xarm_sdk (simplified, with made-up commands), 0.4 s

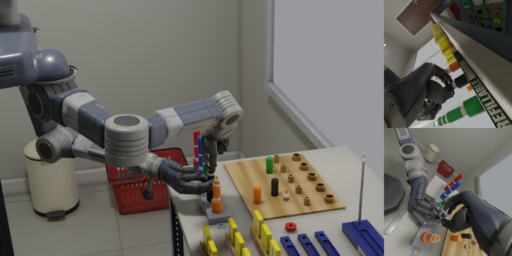R 462 -290 125, 0 0 -100, 26 97 0, 19, tips 15 30 124, 24 64 125, 6 64 125, -10 40 66, -21 39 59. L 457 -286 72, 94 -35 -6, 35 94 0, 12, tips 15 -32 124, 24 -59 125, 7 -60 126, -10 -43 56, -22 -41 51. Base. Camera -191 -1640 905, 37 83 -41, 91 -42 -4
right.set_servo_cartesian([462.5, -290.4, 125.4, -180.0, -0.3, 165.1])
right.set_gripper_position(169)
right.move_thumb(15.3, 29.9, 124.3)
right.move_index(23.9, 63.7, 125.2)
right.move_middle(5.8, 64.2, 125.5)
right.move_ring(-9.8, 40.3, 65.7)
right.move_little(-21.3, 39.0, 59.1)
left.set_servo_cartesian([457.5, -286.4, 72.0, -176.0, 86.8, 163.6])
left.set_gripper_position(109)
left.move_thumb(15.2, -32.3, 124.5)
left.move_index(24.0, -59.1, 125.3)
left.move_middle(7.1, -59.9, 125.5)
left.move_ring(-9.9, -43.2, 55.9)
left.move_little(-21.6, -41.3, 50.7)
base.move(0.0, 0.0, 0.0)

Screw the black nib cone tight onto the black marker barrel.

right.set_servo_cartesian([464.6, -288.6, 125.6, -180.1, -0.2, 217.6])
right.set_gripper_position(171)
right.move_thumb(15.4, 29.7, 124.3)
right.move_index(23.9, 63.8, 125.2)
right.move_ring(-9.8, 40.4, 65.2)
right.move_little(-21.6, 38.9, 58.5)
left.set_servo_cartesian([457.8, -286.1, 71.5, -176.0, 86.8, 163.6])
left.set_gripper_position(0)
left.move_thumb(17.1, -51.6, 117.4)
left.move_index(21.8, -46.7, 120.9)
left.move_middle(6.3, -51.9, 122.2)
left.move_ring(-10.1, -43.4, 55.7)
left.move_little(-21.2, -41.3, 50.7)
base.move(0.1, 0.0, 0.0)
